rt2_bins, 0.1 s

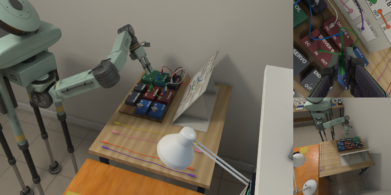R 521 473 201, 52 10 -85, 79 -45 43, 9. Base. Camera 1243 -664 1059, -43 66 -61, 84 54 0

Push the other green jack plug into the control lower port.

0 111 143 128 142 121 110 255 128 128 128
